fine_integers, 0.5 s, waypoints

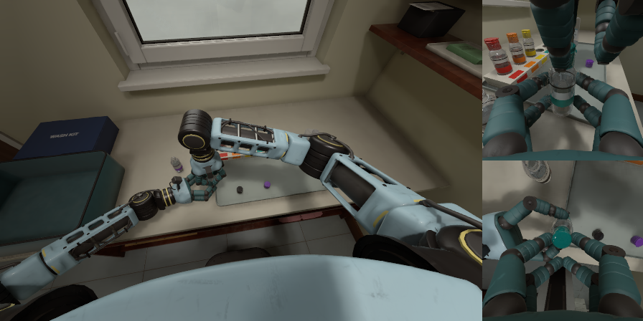R 382 53 130, 0 1 -100, 21 -98 -1, 20, tips 19 -19 131, 19 18 131, -19 6 128, -19 -6 128. L 400 61 71, 34 -92 -20, -94 -35 0, 25, tips 19 20 130, 19 -21 130, -19 -21 130, -19 21 130. Base. Head -8 56. Camera 123 -8 604, 55 -8 -83, -14 -99 0
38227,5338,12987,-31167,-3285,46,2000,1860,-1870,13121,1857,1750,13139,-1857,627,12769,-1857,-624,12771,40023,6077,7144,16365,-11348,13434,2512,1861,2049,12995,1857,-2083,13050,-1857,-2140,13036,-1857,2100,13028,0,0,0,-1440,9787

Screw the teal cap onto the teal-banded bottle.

39408,3840,12967,-26245,-17147,-1,3175,1862,-2335,13165,1857,2367,13138,-1857,2180,13097,-1857,-2178,13100,40033,6082,7204,16352,-11309,13426,1020,1863,577,12486,1857,169,12115,-1857,317,12016,-1857,-385,11939,-22,-16,-2,-1443,9784
